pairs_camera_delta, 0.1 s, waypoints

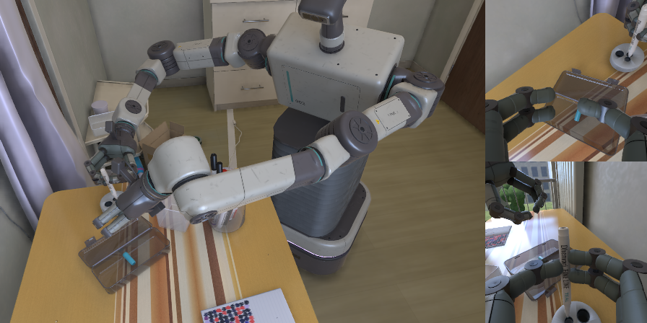R -321 50 806, -2 78 -63, -100 -3 -1, 4, tips 0 -12 129, 12 9 130, -12 9 130. L -260 119 689, -68 50 53, 38 -38 84, 23, tips 0 21 130, 12 -19 131, -12 -19 130. Camera 1412, 3 -75 -66

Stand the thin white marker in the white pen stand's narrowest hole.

R: position x=-1 y=+10 z=+9 rotation rx=+0.1 ry=+0.4 rz=-0.4 grip=-4 thumb thumb_x=+0 thumb_y=+12 thumb_z=-7 index index_x=+0 index_y=-12 index_z=-7 middle middle_x=+0 middle_y=-12 middle_z=-7 | L: position x=+0 y=+1 z=+0 rotation rx=-0.4 ry=+0.5 rz=-0.3 grip=-1 thumb thumb_x=+0 thumb_y=+1 thumb_z=-1 index index_x=+0 index_y=+0 index_z=+0 middle middle_x=+0 middle_y=+0 middle_z=+0
